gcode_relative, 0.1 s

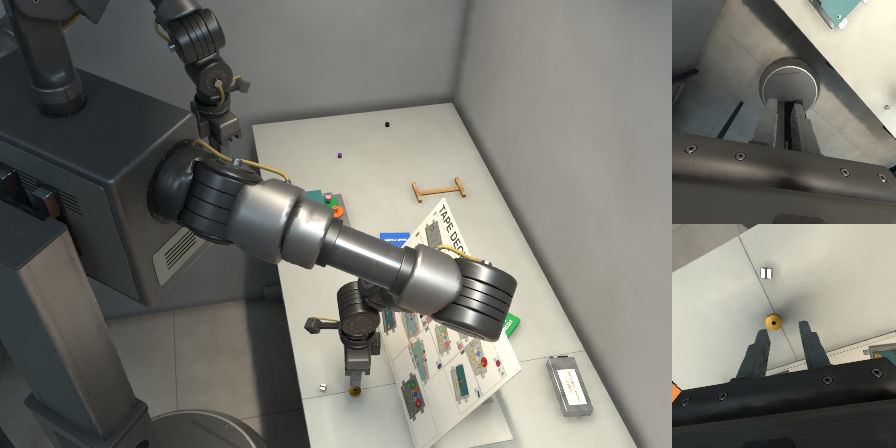R 204 -416 58, 0 0 -100, 85 53 0, 37. L 371 4 314, 0 0 -100, -34 -94 0, 19. Base. Camera -451 -736 1231, 61 34 -72, 50 -87 1

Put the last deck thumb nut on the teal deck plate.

T1 G91 G1 X-3.7 Y-3.0 Z0.0 A0.0 B0.0 C1.8 S36.6
